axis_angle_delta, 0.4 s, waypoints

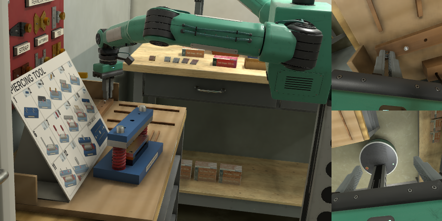R 410 -204 341, 0 1 -100, 0 -100 -1, 110. L 705 -7 54, -1 0 -100, 48 88 0, 8. Base. Camera 253 1670 566, 13 -94 -31, -99 -16 6

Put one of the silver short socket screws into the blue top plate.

right position: 0.0 0.0 0.0
left position: -0.7 1.1 3.9; rotation: 0.00 -0.02 1.00 5.6; gripper: 0.0
base: 0.0 0.0 0.0
